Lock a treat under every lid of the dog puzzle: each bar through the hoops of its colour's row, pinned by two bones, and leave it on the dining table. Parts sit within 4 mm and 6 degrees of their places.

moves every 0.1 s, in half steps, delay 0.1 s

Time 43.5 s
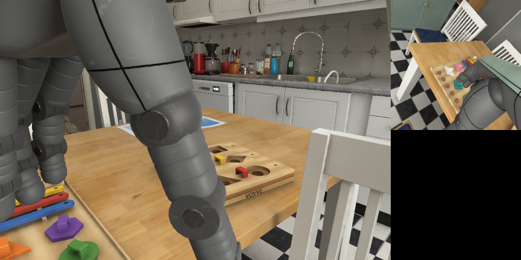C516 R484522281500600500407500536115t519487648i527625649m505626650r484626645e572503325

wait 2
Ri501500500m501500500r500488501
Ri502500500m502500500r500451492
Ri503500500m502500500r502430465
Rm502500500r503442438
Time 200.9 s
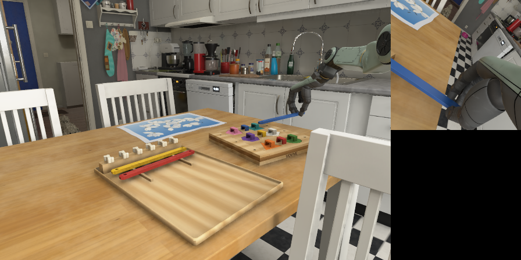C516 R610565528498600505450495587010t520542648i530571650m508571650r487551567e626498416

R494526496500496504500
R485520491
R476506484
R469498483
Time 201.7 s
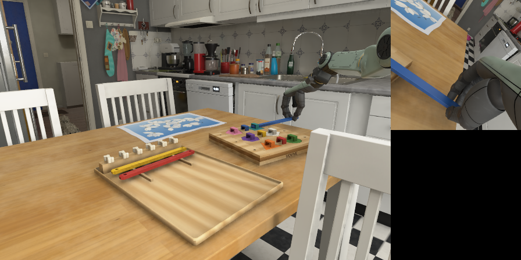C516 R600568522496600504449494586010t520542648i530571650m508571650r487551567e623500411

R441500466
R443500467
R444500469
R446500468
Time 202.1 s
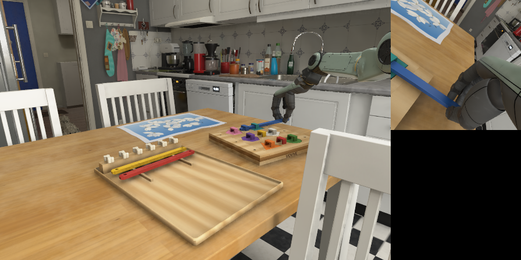C516 R587568515496600504449494586010t520542648i530571650m508571650r487551567e620503405

R443500467
R443500467
R446500468
R457500474
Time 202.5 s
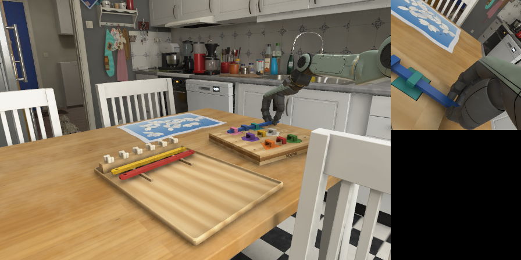C516 R575568508496600504449494586010t519542648i530571650m508571650r487551567e617505399

R468500481
R475500487
R481500491
R489498494
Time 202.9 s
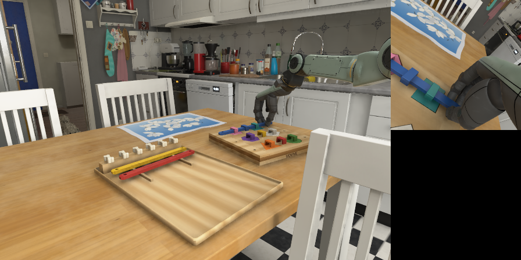C516 R567568503496600504449494586010t520542648i530571650m508571650r487551567e615505396

hold
hold
hold
R500500500t501513496i499493498m500494498
Rt499500500i500499500m500499500
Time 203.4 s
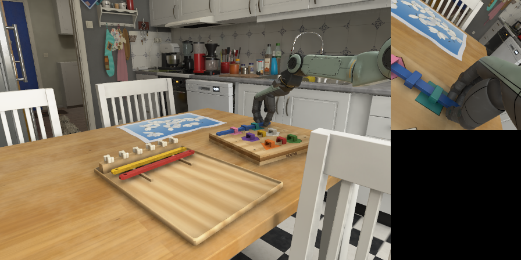C516 R566568503496600504449494586010t520542648i530571650m508571650r487551567e615505396

Rt500499500i500501500m500501500
R502500499
Rt500500499i500501500m500501500
Ri500501500m500501500
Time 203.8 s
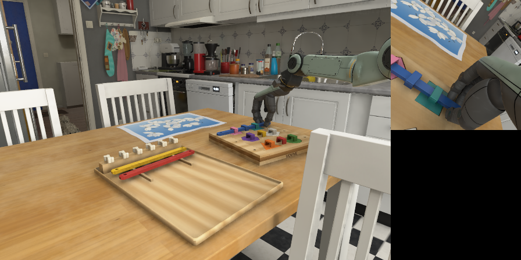C516 R566568503496600504449494586014t520539649i531572650m508572650r487551567e615505396

R500500500t500497500i500504500m500504500
Rt500496500
Rt500497501i500502500r500499503
Rt500499500
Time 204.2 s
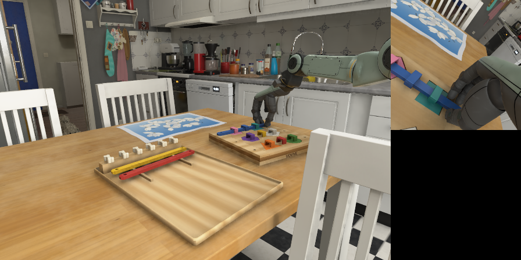C516 R566568503496600504449494586020t519537648i531576650m508576650r487551567e615505396

R497486499
R497464497
R476456479500498500500r500499505
R446468453500496500500r500499506
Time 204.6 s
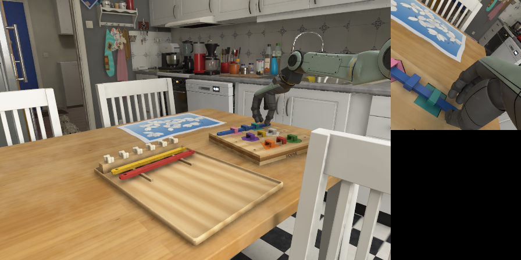C516 R565563502496600504449494586021t519536648i531576650m508576650r487550570e615506394

R426482435499496498500r500499507
R420492431499494498500r500499505
R420498431500494500500
R420500431501496502500r500500502
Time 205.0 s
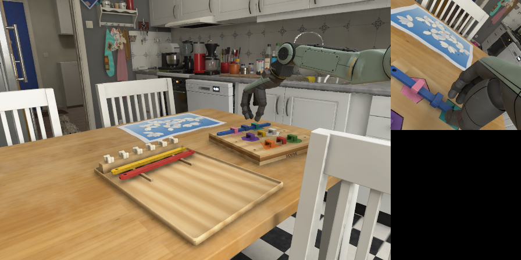C516 R551560490497600504446495584021t519536648i531576650m508576650r487549578e614507389

R420500431500496500500r500500501
R420500431498494501500
R418500432498494501500
R417500430498494501500
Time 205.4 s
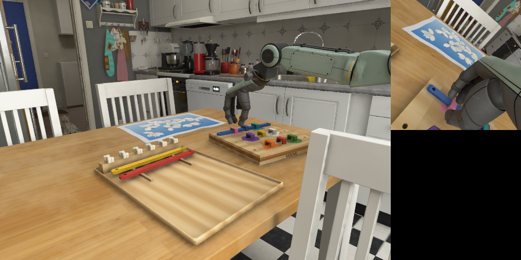C516 R533560474497600504443494582021t519536648i531576650m508576650r487548579e612507384

R419500430
R422500431500496500500
R420500431500494500500
R418498432499494503500
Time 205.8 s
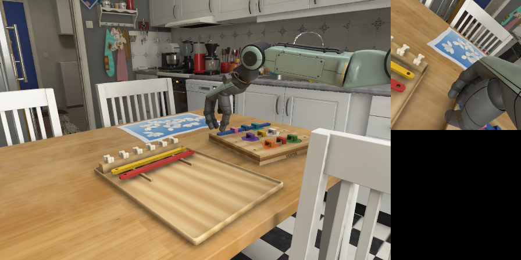C516 R515560459497600504440495580021t519536648i531576650m508576650r487548579e607507383

R420500431498494501500
R420500431500494500500
R420500431500494500500
R420498431
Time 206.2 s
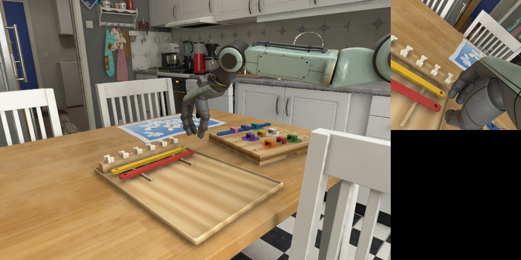C516 R494560441497600504436495577021t519536648i531576650m508576650r487548579e596504383

R420498431498496501500
R420500431498494501500
R420502431498494501500
R420502431501494502500
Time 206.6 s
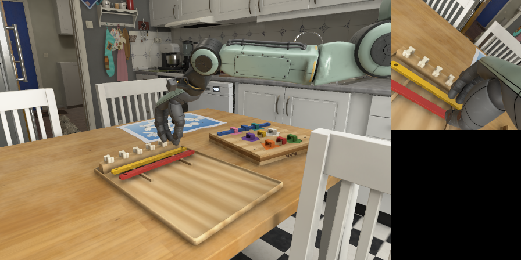C516 R476560426497600504434495575021t519536648i531576650m508576650r487548579e582500381

R422508433501496502500
R428516437498496501500
R443524452498496501500
R466530471
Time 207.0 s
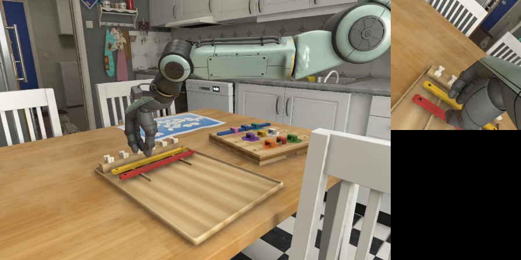C516 R461562413497600504432495573021t519536648i531576650m508576650r487548579e571494379

R486526486
hold
R500500500
hold
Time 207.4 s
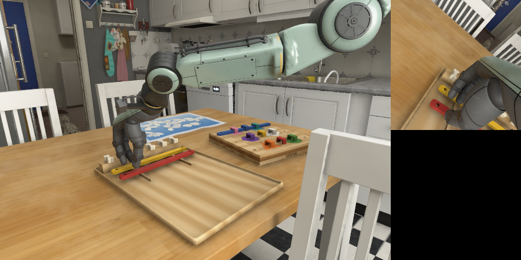C516 R456567408497600504431495572021t519536648i531576650m508576650r487548579e565490378

R500500500500498500500
hold
hold
R502512504
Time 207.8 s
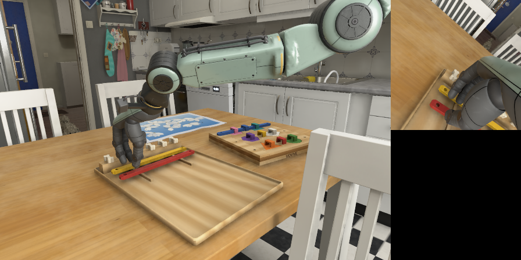C516 R456567408496600503430495572021t519536648i531576650m508576650r487548579e565490378

R502524504
R500526500
R500522500
R500520500
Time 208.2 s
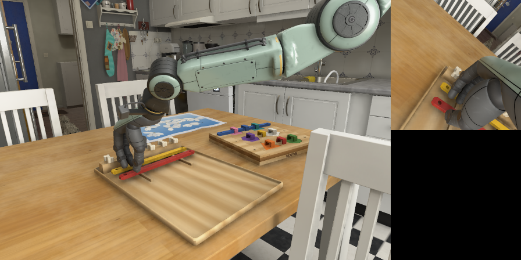C516 R456571409497600503430495572021t519536648i531576650m508576650r487548579e564489378

R500516500
R500508500
hold
hold
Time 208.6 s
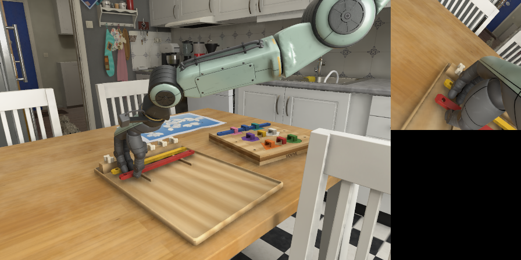C516 R456574409496600504430495572021t519536648i531576650m508576650r487548579e562488378

Rt500502501i500496500m500496500
Rt500504501i500495500m500495500
Rt500504500i500495500m500494500
Rt500506500i500494500m500494500
Rt500502499i500499499m500499499
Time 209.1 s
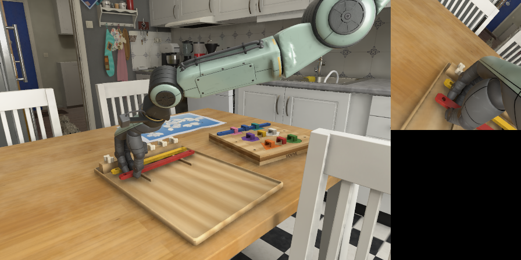C516 R456574409497600503430495572014t520538649i531572650m508572650r487548579e563488378

R499500498t501512496i499496498m499496497r500500499
Rt502521493i498492497m499492496r500500496
Rt503526491i498488496m499488495
R500488500r500500496
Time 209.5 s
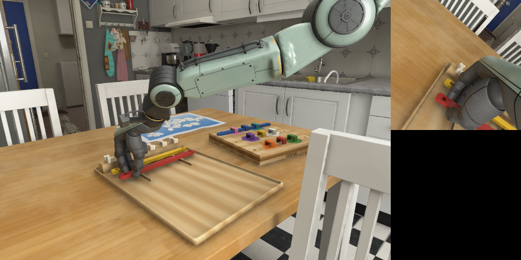C516 R456574409497600503430495572011t520541648i531571650m508571650r487549578e562488378

R500470500i498487495m499487494r500500497
R502454499r500500497
R506446500r500501497
R523450503500504500500
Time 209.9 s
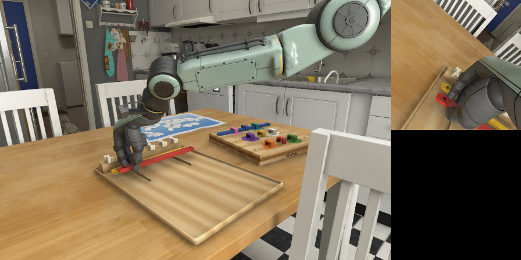C516 R456568409496600503430495572010t520541649i531570650m508570650r487549573e565490378

R549458508500508500500m499488494r500501497
R568468508500510500500
R585480512500512500500r500501497
R599490515499516498500
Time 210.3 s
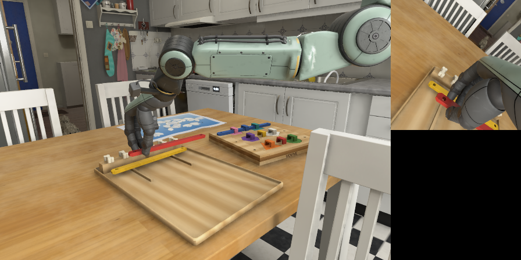C516 R466558410496600504434494575010t520541649i531570650m508570650r487550570e577497377

R606500517499516498500
R606506517499516498500r499501499
R601516514501516497500
R592524514502514499500
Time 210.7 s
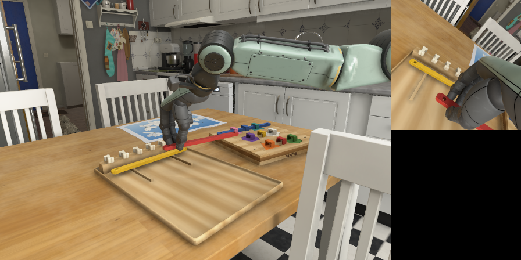C516 R488557413496600503443495582010t520541649i531570650m508570650r486551568e596505375

R565532510500510500500
R535536507499506498500
R514524503
hold
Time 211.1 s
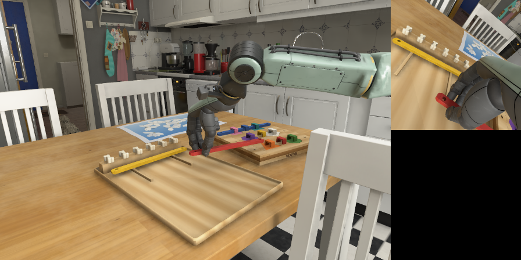C516 R503563415496600504450495586010t520541649i531570650m508570650r486551567e609508374

hold
R501500502
R501502502
R503514501501500497500
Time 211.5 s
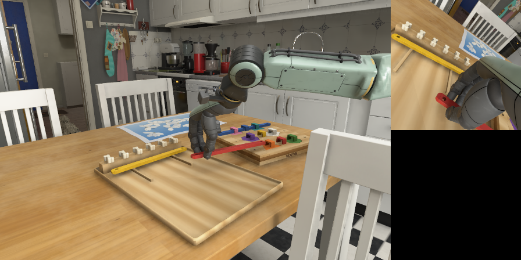C516 R504565415497600504450495586010t520541649i531570650m508570650r486551567e609508373

R505524502500498496500
R513518505
R524506512
R530500516
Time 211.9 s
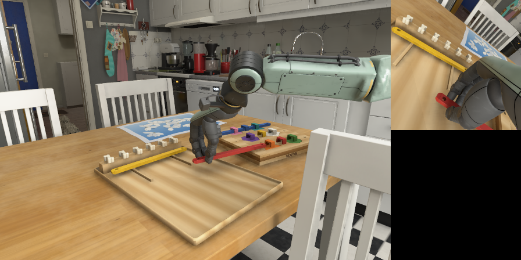C516 R505568416499600504449496586010t520541649i531570650m508570650r486551567e610508374

R536500520
R543500526
R552500531502500499500
R556500531
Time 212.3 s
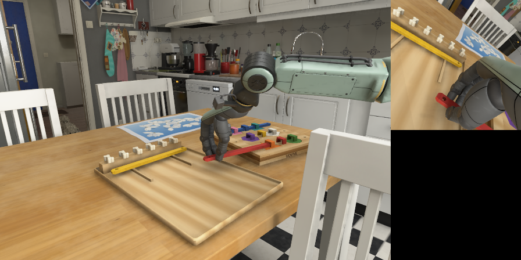C516 R513568420499600504449496586010t520541649i531570650m508570650r486551567e616509373

R557500533
R557500533
R556500531
R557500533t502525491
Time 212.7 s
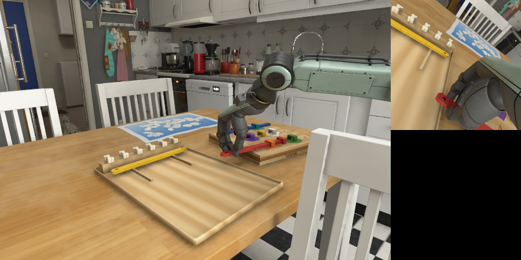C516 R527568429499600504449496586010t520541649i531570650m508570650r486551567e628509369

R556500531
R556500531
R554500532
R544500527
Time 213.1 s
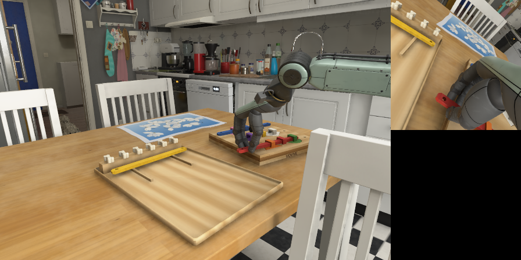C516 R540568436498600504449496586010t519541649i531570650m508570650r486551567e634508364

R532500519
R525500513
R519500509
R512500508
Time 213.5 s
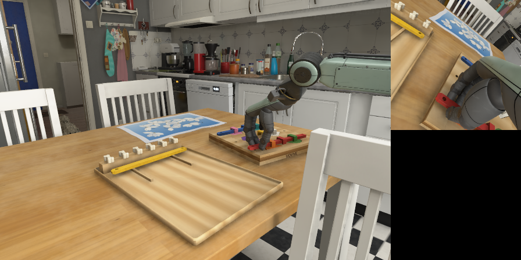C516 R546568440498600504449496586010t519541649i531570650m508570650r486551567e635508362

hold
hold
hold
Rt501514496i499493498m500493497
Rt500501500i500499500m500499500
